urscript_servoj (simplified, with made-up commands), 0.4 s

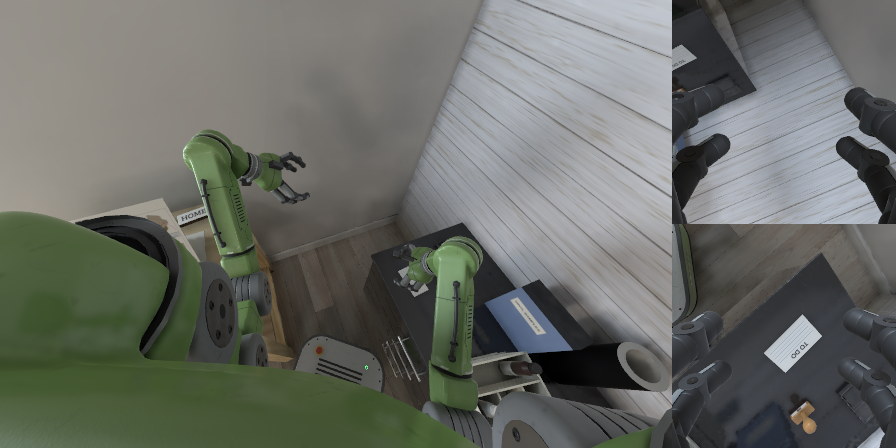R joints -8 -45 67 90 50 -118 48, 414 -109 937, 24 21 -95, 97 0 25, 75, tips 19 -46 147, 18 46 147, -18 46 147, -18 -46 146. L joints 31 -17 62 91 101 -144 -109, 504 261 1116, 54 -43 -72, 83 41 38, 75, tips 19 46 147, 18 -46 147, -18 -46 146, -18 46 146. Torso joints 769. Base. Head 17 57. Camera 100 22 1602, 51 16 -84, 30 -95 0
right: servoj([-0.1318, -0.7931, 1.1765, 1.5728, 0.8725, -2.0640, 0.8453])
right: rq_move(103)
right: set_thumb([0.019, -0.046, 0.147])
right: set_index([0.018, 0.046, 0.147])
right: set_middle([-0.018, 0.046, 0.147])
right: set_ring([-0.018, -0.046, 0.146])
left: servoj([0.5370, -0.2906, 1.0848, 1.5918, 1.7606, -2.5145, -1.9094])
left: rq_move(102)
left: set_thumb([0.019, 0.046, 0.147])
left: set_index([0.018, -0.046, 0.147])
left: set_middle([-0.018, -0.046, 0.146])
left: set_ring([-0.018, 0.046, 0.146])
set_torso([0.769])
set_base([0.000, 0.000, 0.0000])
set_head([0.3018, 1.0004])

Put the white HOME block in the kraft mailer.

right: servoj([-0.1330, -0.7915, 1.1764, 1.5713, 0.8718, -2.0637, 0.8461])
right: rq_move(102)
left: servoj([0.6170, -0.2769, 1.0753, 1.5917, 1.7236, -2.5573, -1.9578])
left: rq_move(95)
left: set_thumb([0.019, 0.048, 0.147])
left: set_index([0.018, -0.048, 0.147])
left: set_middle([-0.018, -0.048, 0.146])
left: set_ring([-0.018, 0.048, 0.146])
